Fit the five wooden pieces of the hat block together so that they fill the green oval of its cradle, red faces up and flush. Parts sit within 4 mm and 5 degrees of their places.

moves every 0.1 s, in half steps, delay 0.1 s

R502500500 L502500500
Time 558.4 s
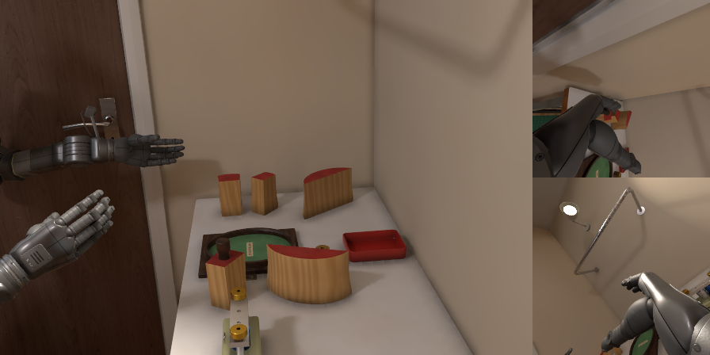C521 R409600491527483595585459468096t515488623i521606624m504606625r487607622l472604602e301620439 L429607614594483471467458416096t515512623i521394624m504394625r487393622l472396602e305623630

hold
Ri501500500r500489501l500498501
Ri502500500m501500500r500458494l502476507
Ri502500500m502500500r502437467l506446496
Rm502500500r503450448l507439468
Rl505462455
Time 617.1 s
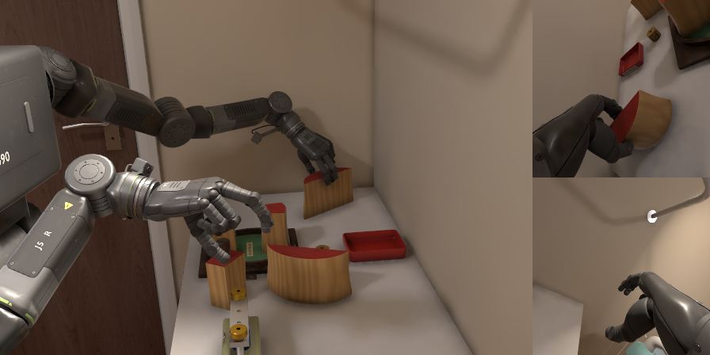C521 R485593440563577488575436486070t515504625i523589626m506589625r490540566l478539559e399607387 L527641623531593517440505580042t515482624i523425625m506425625r490460563l479461557e435590597

L494454497500502500500t504458485r500500497
L486432488500504500500r500500497l500500498
L468424472500508498500i498521494r500499497l500500498
L448440452498514498500
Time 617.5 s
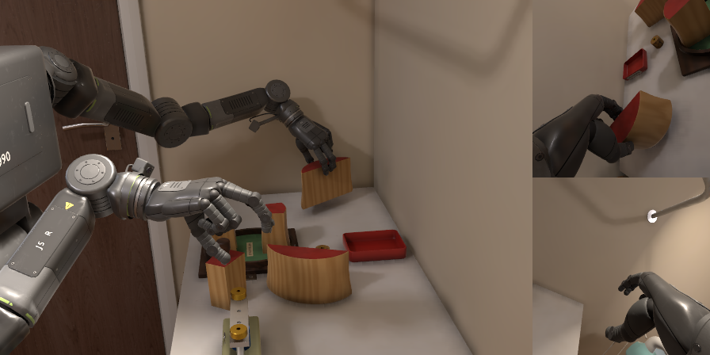C521 R485593440563577488575436486070t515504625i523589626m506589625r490540566l478539559e399607387 L526631622532593517442505581042t515483624i524426625m506426625r490460560l479460554e433591598

L430460438498520500500r500499498l500499498
L423478431500522500500e434546506
L421490427500524500500
L420496425498524500500r499499499l500499499
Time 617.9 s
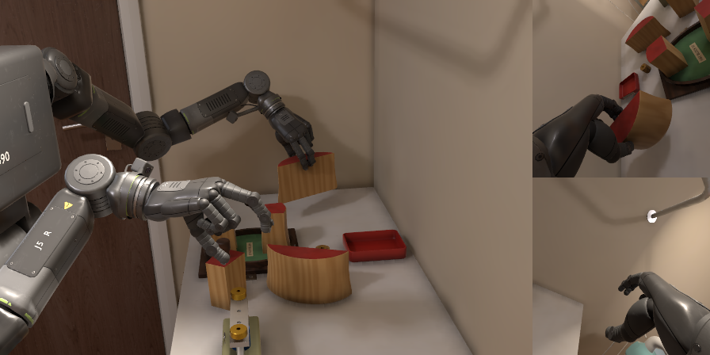C521 R485593440563577488575436486070t515504625i523589626m506589625r490540566l478539559e399607387 L509624607535593512456505590042t515483624i524426625m506426625r490459557l479460552e416602602

L420496425498524500500
L421498427498524500500
L420498425498524502500t503458485r500498499
L420500425500524502500
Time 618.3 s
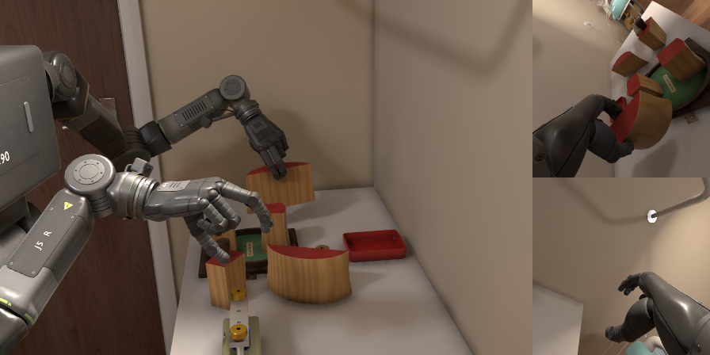C521 R485593440563577488575436486070t515504625i523589626m506589625r490540566l478539559e399607387 L492624591536593505472505596042t515483624i524426625m506426625r490458556l478459551e403609601

L425504431500522500500
L436508439498520500500
L452516453498516500500
L470522471498510500500e476518483
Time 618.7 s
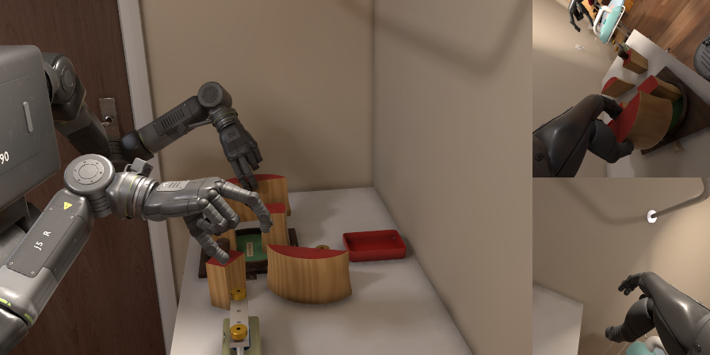C521 R485593440563577488575436486070t515504625i523589626m506589625r490540566l478539559e399607387 L479626578536593500486505599042t515483624i524426625m506426625r490457556l478459551e393613598

L488520485
L497512492
L500502498
hold
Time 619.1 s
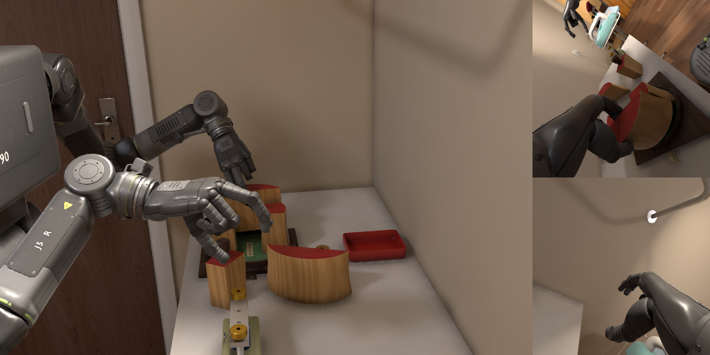C521 R485593440563577488575436486070t515504625i523589626m506589625r490540566l478539559e399607387 L477630577536593499488506599042t515483624i524426625m506426625r490457556l478459551e391615596

hold
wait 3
L502498498
hold
hold
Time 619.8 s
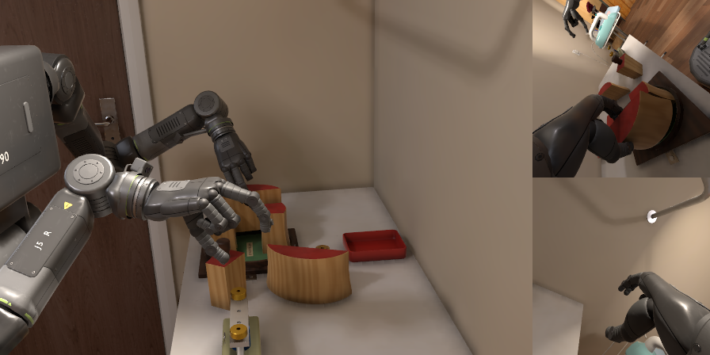C521 R485593440563577488575436486070t515504625i523589626m506589625r490540566l478539559e399607387 L477630577536593499488506599042t515483624i524426625m506426625r490457556l478459551e391615596

hold
L499502492
L501510488502500502500
L500516486
L501516488502500500500
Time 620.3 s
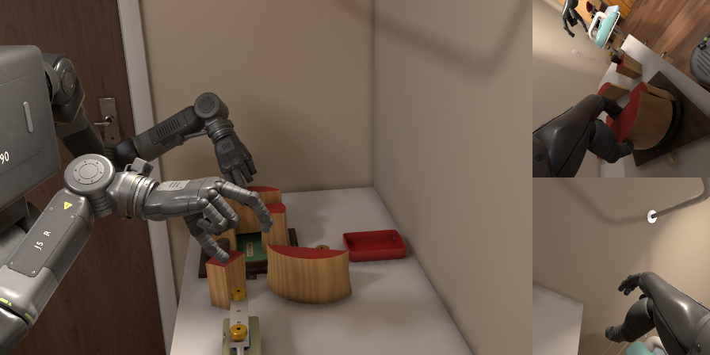C521 R485593440563577488575436486070t515504625i523589626m506589625r490540566l478539559e399607387 L477632575535593500488505599042t515483624i524426625m506426625r490457556l478459551e391616595

L501516492
L500514498
L498514500
L498512502
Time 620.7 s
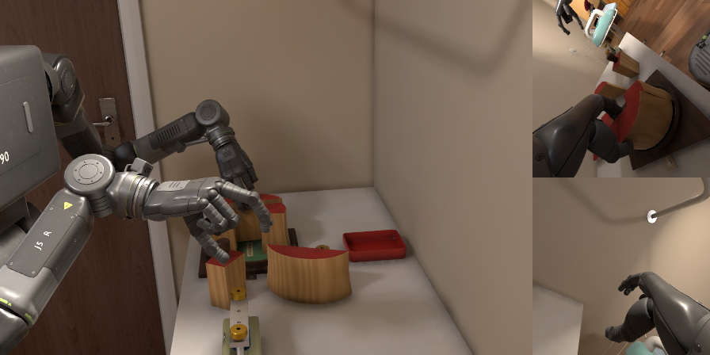C521 R485593440563577488575436486070t515504625i523589626m506589625r490540566l478539559e399607387 L478636574536593500488505599042t515483624i524426625m506426625r490457556l478459551e390617594

L500508500
L502504500
hold
L500500500
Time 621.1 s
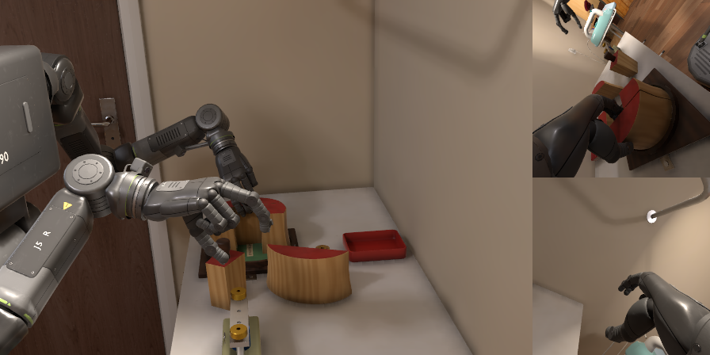C521 R485593440563577488575436486070t515504625i523589626m506589625r490540566l478539559e399607387 L477638575536593500488505599042t514483624i524426625m506426625r490457556l478459551e389617594

hold
hold
L500496498
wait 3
L500498500t503473493i499513497m500513496
L500500500t500495500i500502500m500502500
Lt500501500i500499500m500499500
L500500500t500501500i500499500m500499500
Lt500502500i500499500m500499500
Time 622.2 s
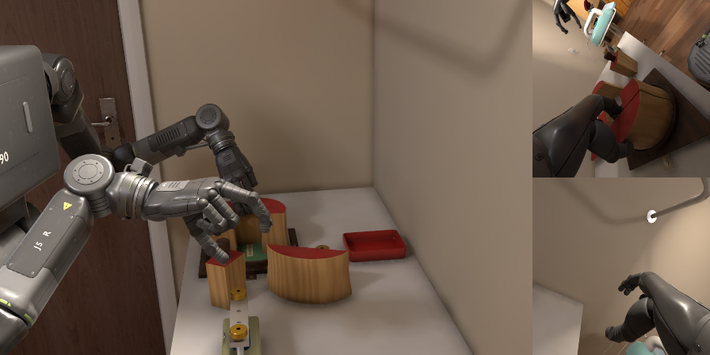C521 R485593440563577488575436486070t515504625i523589626m506589625r490540566l478539559e399607387 L477638575536593500488505599046t514485624i524424626m506423626r490457556l478459551e389617594

Lt500502500i500498500m500498500
Lt500507500i500493500m500493500r500502502l500501502
Lt501510499i500486499m500487499r500503504l501503503
Lt501508500i500490500m500491500r500502507l501502505
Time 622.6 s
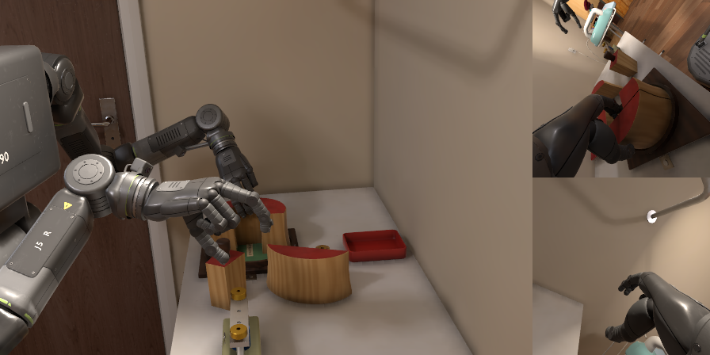C521 R485593440563577488575436486070t515504625i523589626m506589625r490540566l478539559e399607387 L478638575536593500488505599060t514491624i524416625m506416625r490459558l478460553e389617594

Lt501504500i500496500m500497500
Li500501500r500501503l500500502
Lt500499500r500500502l500500502
Lr500500502
Lr500500502
L500492498r500500502l501500502
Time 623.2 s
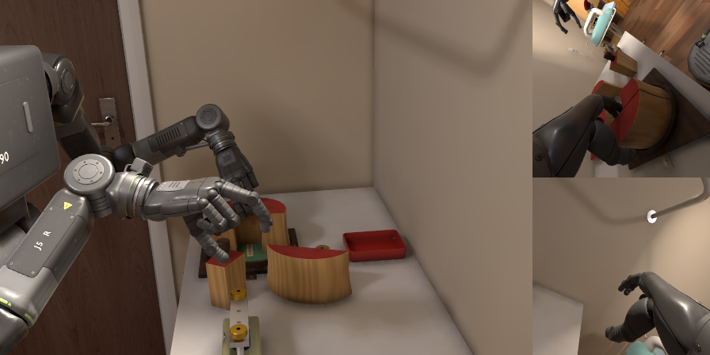C521 R485593440563577488575436486070t515504625i523589626m506589625r490540566l478539559e399607387 L477638575536593500488505599067t515494624i524412625m506412625r490460564l478461558e389617594

L500480498
L503464494l500500501
L508446483500502502500
L518442464502508502500
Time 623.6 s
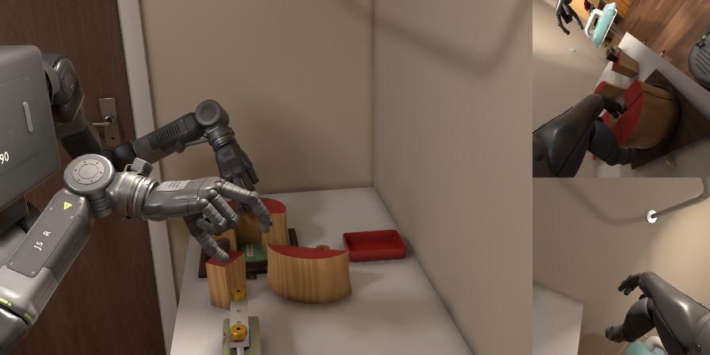C521 R485593440563577488575436486070t515504625i523589626m506589625r490540566l478539559e399607387 L478633574536593500488505599067t515494624i524412625m506412625r490460566l479461559e392615596

L533458438502512502500
L542478416502516502500
L547490408502516502500e575500471
L547496404502518502500e576502461
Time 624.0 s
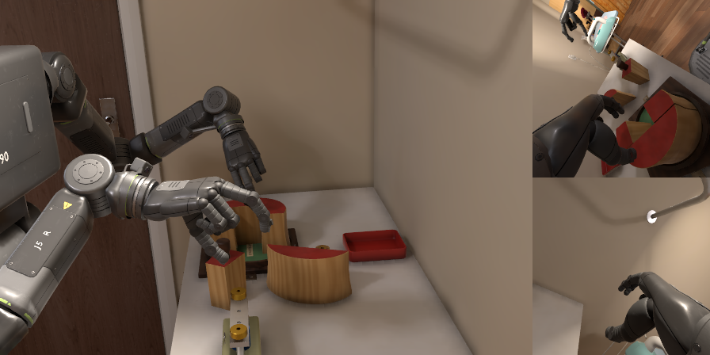C521 R485593440563577488575436486070t515504625i523589626m506589625r490540566l478539559e399607387 L484626563534594499496503600067t515494624i524412625m506413625r490460566l478461559e402613596

L547498404502518500500e575500455
L547498406502518500500e573498453
L547498404502518500500e574496445
L545498406502518500500
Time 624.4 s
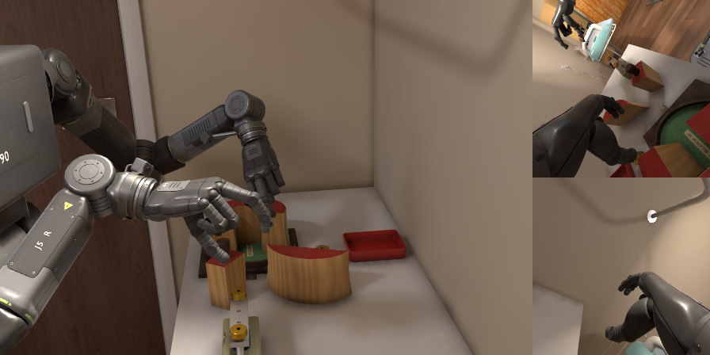C521 R485593440563577488575436486070t515504625i523589626m506589625r490540566l478539559e399607387 L494625542533594496509501600066t515494624i524412625m506413625r490460566l478461559e419613586

L545498406500518500500
L544502412500516500500
L539508421502514500500
L529514440502512500500
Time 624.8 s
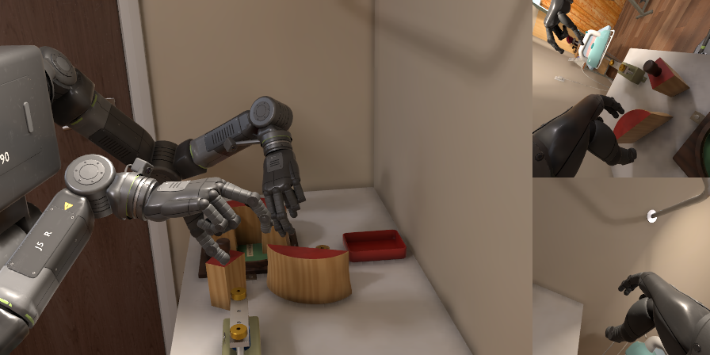C521 R485593439563577488575436486070t515504625i523589626m506589625r490540566l478539559e399607387 L504626522531595493522500597066t515494624i524412625m506413625r490460566l478461559e433611573

L517520460500508500500
L508520479
L501512494500502498500
L498504500
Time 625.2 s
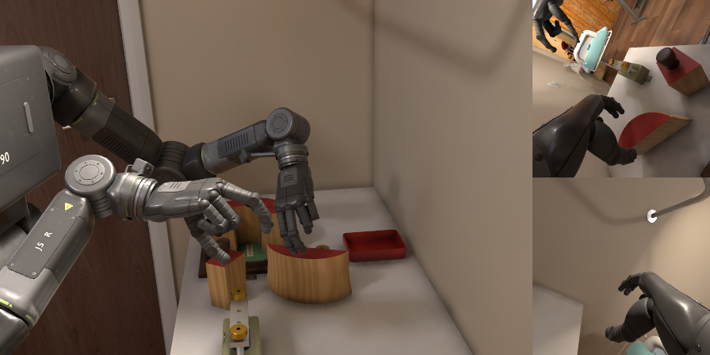C521 R485593439563577488575436486070t515504625i523589626m506589625r490540566l478539559e399607387 L509631512531595492528499596066t515494624i524412625m506413625r490460566l478461559e438609566

hold
hold
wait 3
L496498502
hold
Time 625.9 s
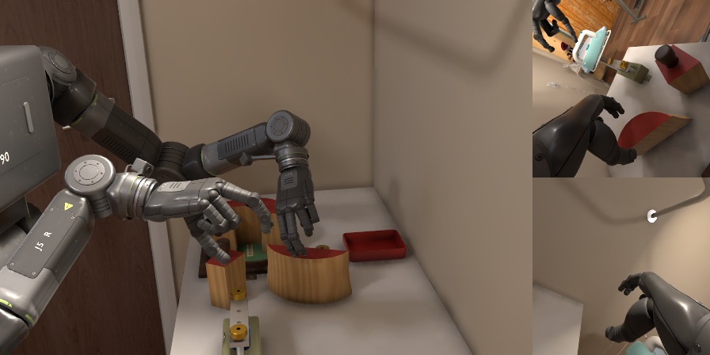C521 R485593439563577488575436486070t515504625i523589626m506589625r490540566l478539559e399607387 L509631512531595492529499596066t515494624i524412625m506413625r490460566l478461559e438609566

hold
hold
L498506500t500499500i500501500m500501500
L498518500
L498528500498500500500
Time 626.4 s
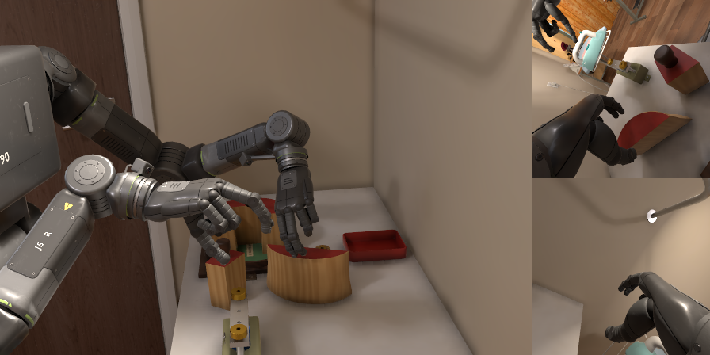C521 R485593439563577488575436486070t515504625i523589626m506589625r490540566l478539559e399607387 L509632513531595492529499596066t515494624i524413625m506413625r490460566l478461559e438610566

L498532502
L496532502
L498526500
L498518500
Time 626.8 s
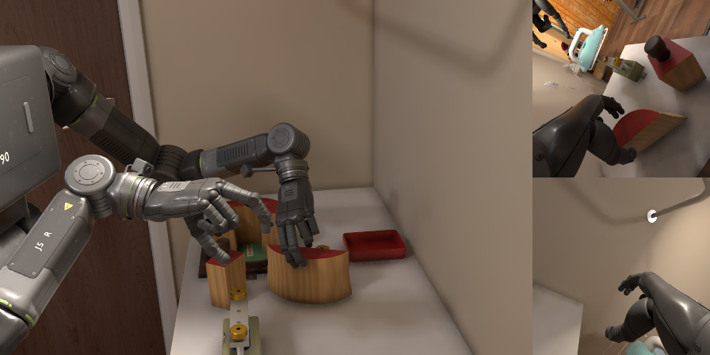C521 R485593439563577488575436486070t515504625i523589626m506589625r490540566l478539559e399607387 L509638513531595491529500596065t515494624i524413625m506413626r490460566l478461559e436611566

hold
L498500500
hold
hold
Lt500494500i500506500m500505500
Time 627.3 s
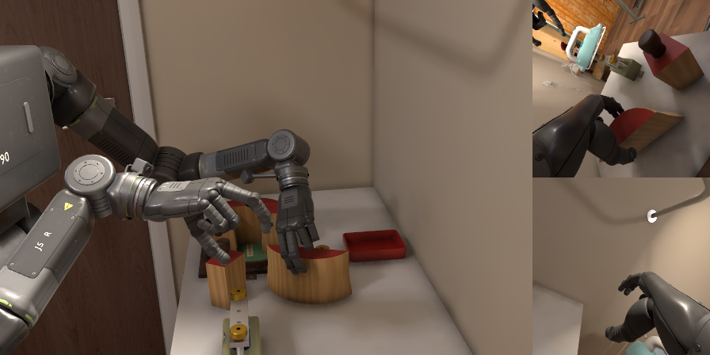C521 R485593439563577488575436486070t515504625i523589626m506589625r490540566l478539559e399607387 L509641513531595491529500596065t515494624i524413625m506413626r490460566l478461559e435612566

hold
Li500506500m500505500
Lt500496500i500505500m500505500
Lt500496500i500505500m500505500
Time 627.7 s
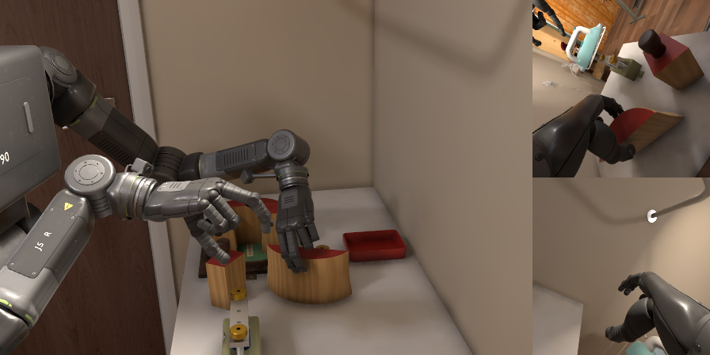C521 R485593439563577488575436486070t515504625i523589626m506589625r490540566l478539559e399607387 L509641513531595491529500596052t515488624i524420625m506419626r490460566l478461559e435612566

Lt500496500i500505500m500505500
Lt500496500i500505500m500506500
Lt500496500i500499500m500506500
L498498500t500492500i499503500m500503499
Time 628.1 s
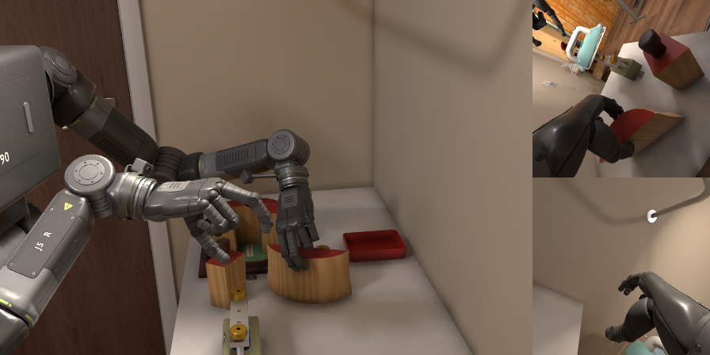C521 R485593439563577488575436486070t515504625i523589626m506589625r490540566l478539559e399607387 L509641513531595491529500596045t515485624i524424625m506424626r490460566l478461559e435612566

Lt501476495i499511498m500510496r500500497l501499498
Lt503462488i498519496m499518493
Lt504459486i498521495m499521493r500500497l501499497
L498490500t504459485i498523494m499523492r500500497
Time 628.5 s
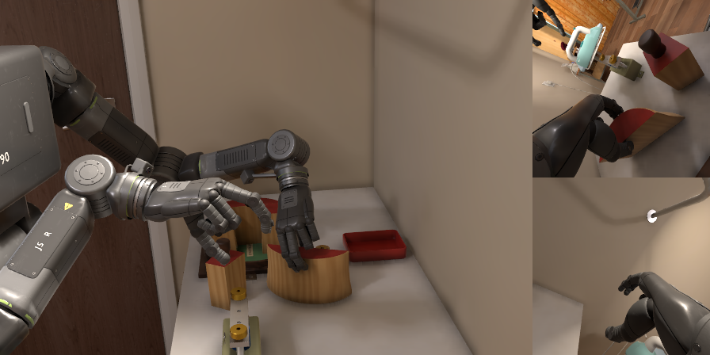C521 R485593439563577488575436486070t515504625i523589626m506589625r490540566l478539559e399607387 L509641513531595491529500596042t515481624i523425625m506424625r490460563l479460557e435612566

L498478500r500500497l500500498
L495456505r500500497l500500498
L487434512500496498500t503459484r500500497l500500498
L473428527500492500500e491498523
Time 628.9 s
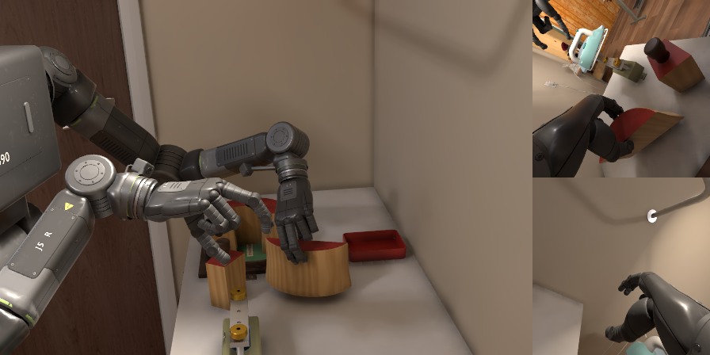C521 R485593439563577488575436486070t515504625i523589626m506589625r490540566l478539559e399607387 L508635514531595491528500596041t516482625i524425625m505425625r490460560l479460555e436611567

L454440550500488500500r500499497l500499498e470508538
L438462568500486500500
L431480577500484500500
L429492577500482500500t503459485r499499499l500499498
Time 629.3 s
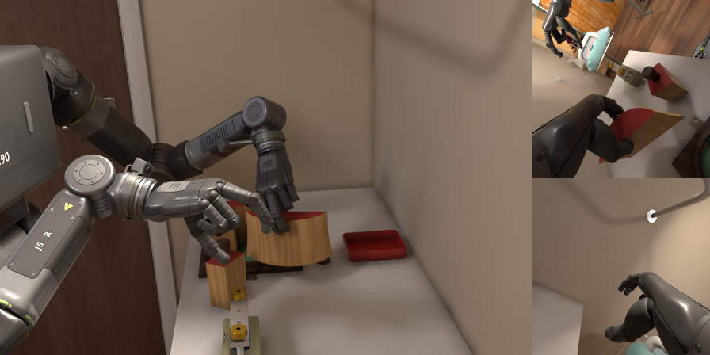C521 R485593439563577488575436486070t515504625i523589626m506589625r490540566l478539559e399607387 L496625527532594495518499598041t516482624i524425625m505425625r490459557l478459552e426613579

L429498577500482502500
L432504573500484502500
L441508564500486500500m500522492r500498499e422510538
L455516548500488500500
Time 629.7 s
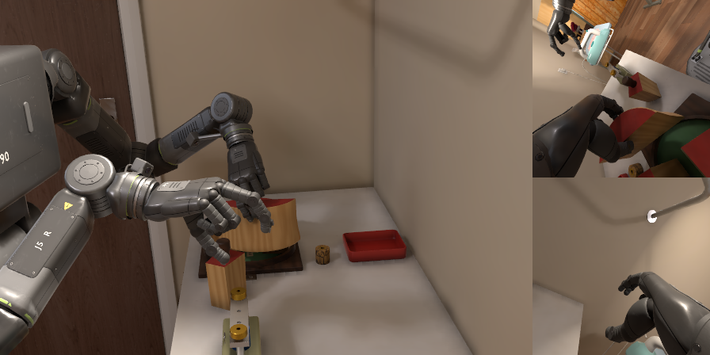C521 R485593440563577488575436486070t515504625i523589626m506589625r490540566l478539559e399607387 L482626543533594498505500600041t516482624i524425625m506425625r490458556l478458551e408615590

L475522527
L489520511502498502500
L496512502
hold
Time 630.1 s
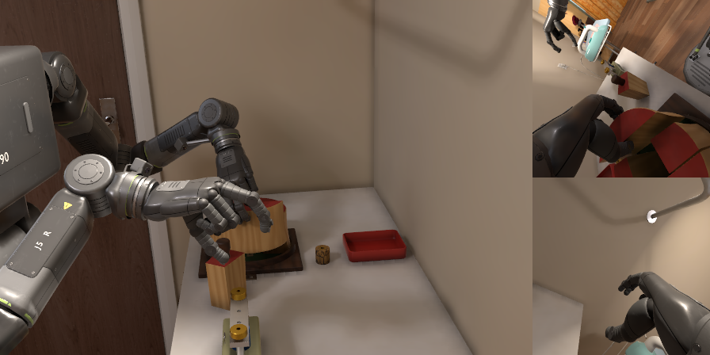C521 R485593440563577488575436486070t515504625i523589626m506589625r490540566l478539559e399608387 L478630547532595500502499600041t516482624i524425625m506425625r490457556l478458551e402616592

hold
hold
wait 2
L500498496
hold
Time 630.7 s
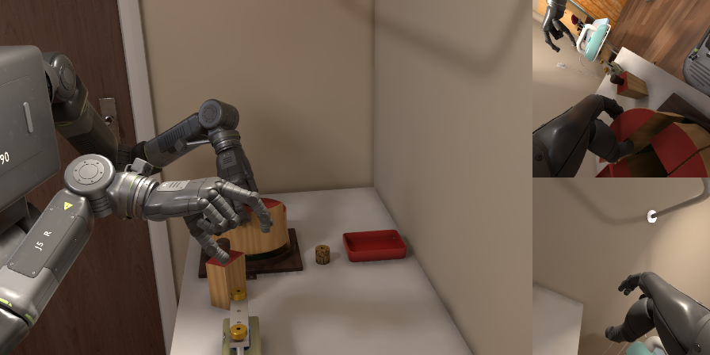C521 R485593440563577488575436486070t515504625i523589626m506589625r490540566l478539559e399608387 L478630547532595500503499600041t516482624i524425625m506425625r490457556l478458551e402617592

hold
L500496500
hold
L500498500
L500504504
L499510508
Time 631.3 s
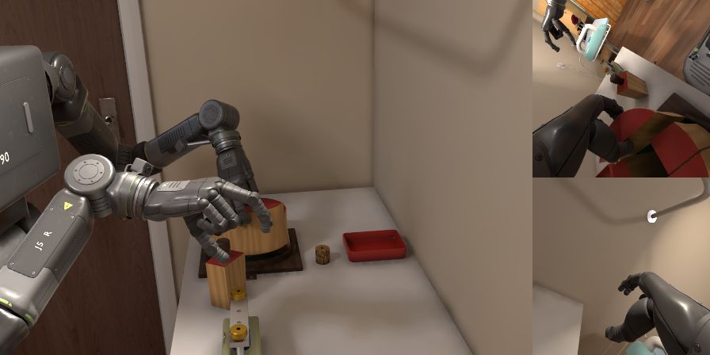C521 R485593440563577488575436486070t515504625i523589626m506589625r490540566l478539559e399608387 L479631547532595500503499600041t516482624i524425625m506425625r490457556l478458551e402617592

L499514512
L499516510
L500514504
L500514498
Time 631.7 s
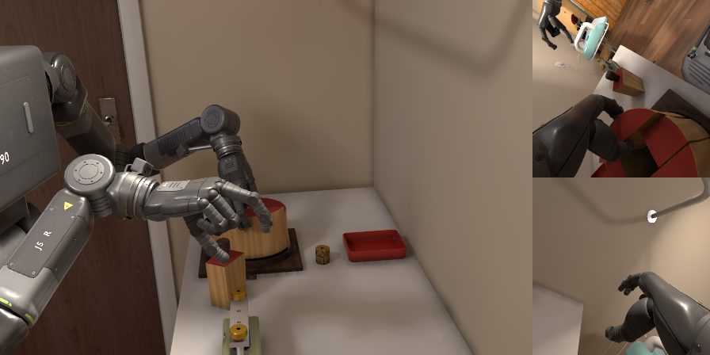C521 R485593440563577488575436486070t515504625i523589626m506589625r490540566l478539559e399608387 L479634550532595500503499600041t516482624i524425625m506425625r490457556l478458551e400617592

L500514496
L498514496
L500510496
L502508496
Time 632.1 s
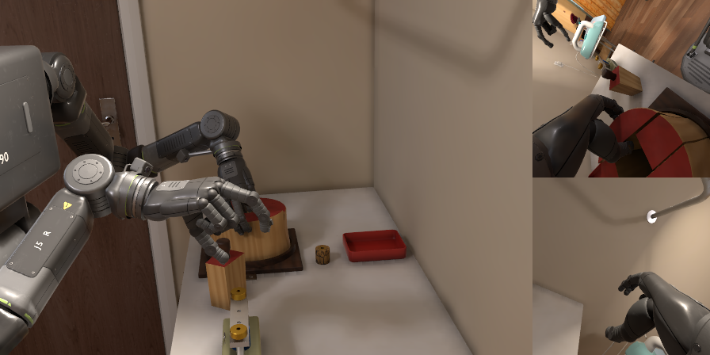C521 R484593440563576488575436486070t515504625i523589626m506589625r490540566l478539559e399608387 L478637550532595500502499600041t516482624i524426625m506425625r490457556l478458551e399617592

hold
hold
hold
hold
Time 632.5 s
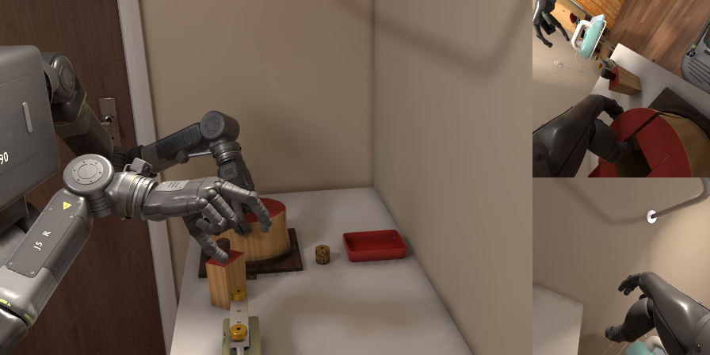C521 R485593440563577488575436486070t515504625i523589626m506589625r490540566l478539559e399608387 L479638549532595501502498600041t516482624i524426625m506425625r490457556l478458551e399617592

L502498500500500500500
hold
L502498498
hold
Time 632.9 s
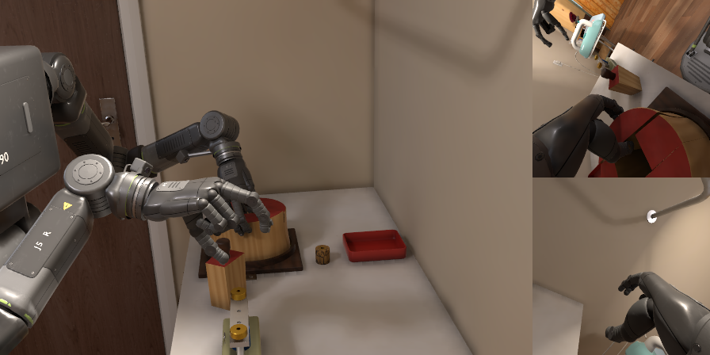C521 R485593440563577488575436486070t515504625i523589626m506589625r490540566l478539559e399608387 L479637550532595501502498600041t516482624i524426625m506425625r490457556l478458551e399617592

L500498498500500500500
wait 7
L500498498t501466490i498518496m500517495
L502502498t500486498i499507499m500507499
L502504496498502502500t500501500i500499500m499500500
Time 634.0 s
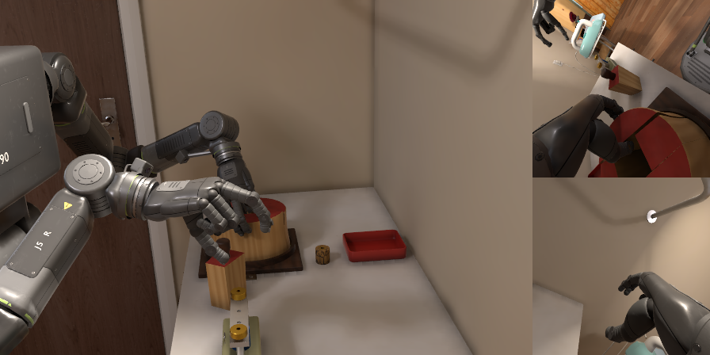C521 R485593440563577488575436486070t515504625i523589626m506589625r490540566l478539559e399608387 L479638549532595501502498600042t516483624i524425625m507425626r490457556l478458551e398617592

Lt500501500i500499500m500499500
Lt500501500i500498500m500498500
L500500498i500497500m500497500
Lt500504500i500495500m500495500r500501501l500500501
